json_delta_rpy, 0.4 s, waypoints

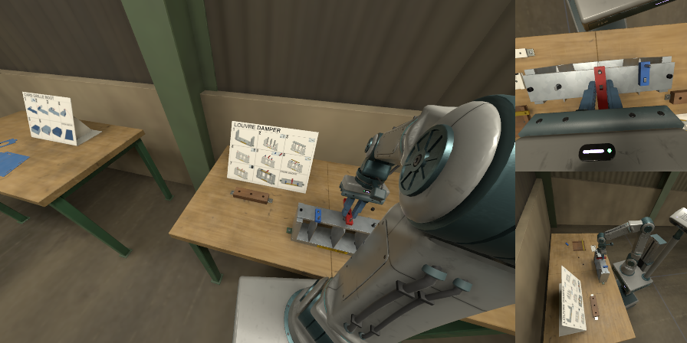R 319 -127 205, -19 10 -98, 22 97 6, 17. Base. Camera 6 153 679, 72 3 -69, 4 -100 0

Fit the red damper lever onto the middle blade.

{"arm": {"position": {"x": 0.0, "y": 0.0, "z": -12.0}, "rotation": {"roll": 0.1, "pitch": 0.0, "yaw": 0.1}, "grip": 0.00}}
